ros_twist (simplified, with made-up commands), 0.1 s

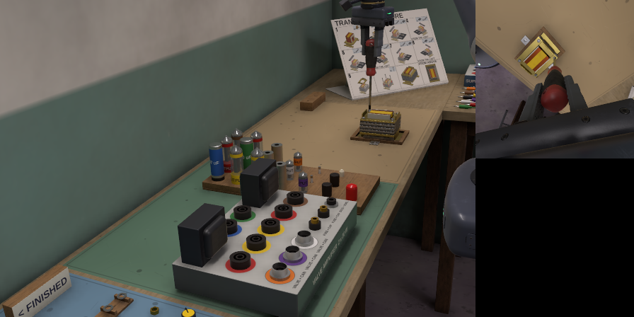R 447 -474 1037, 0 -2 -100, 89 -45 1, 32. Base. Camera 98 1006 1329, 44 -82 -37, -89 -45 -7

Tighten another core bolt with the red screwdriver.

twist: {linear: {x: 0.004, y: -0.006, z: 0.002}, angular: {x: 0.02, y: 0.01, z: -2.24}}
gripper: {position: 0.023}
cmd_vel: {linear: {x: 0.000, y: 0.000}, angular: {z: 0.00}}
